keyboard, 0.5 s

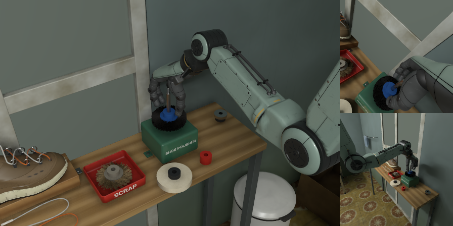R -16 672 909, 0 100 0, -71 0 70, 57, tips 20 18 149, 31 94 150, 8 94 150, -13 49 78. Camera 827, -1 61 79, 100 2 0

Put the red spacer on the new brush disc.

> d19 r84 s6 e16 ring 0 -1 2
